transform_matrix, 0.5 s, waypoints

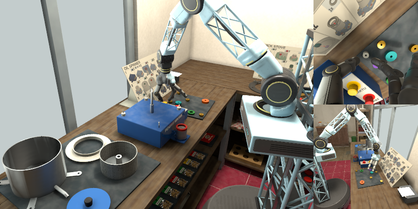R 589 -363 68, -3 -1 -100, -88 -48 3, 31, tips 0 -28 176, 30 125 157, 0 26 178, -30 125 157. Base. Camera 376 1022 755, 17 -87 -46, -98 -20 1
matrix: 0.479 -0.877 -0.027 0.589 -0.878 -0.479 -0.007 -0.363 -0.006 0.027 -1.000 0.068; gripper: 0.031; thumb: 0.000 -0.028 0.176; index: 0.030 0.125 0.157; middle: 0.000 0.026 0.178; ring: -0.030 0.125 0.157
base: 0.000 0.000 0.000

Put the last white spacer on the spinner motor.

matrix: 0.468 -0.884 -0.024 0.588 -0.884 -0.468 -0.015 -0.363 0.002 0.028 -1.000 0.065; gripper: 0.030; middle: 0.000 0.025 0.178; ring: -0.030 0.125 0.156
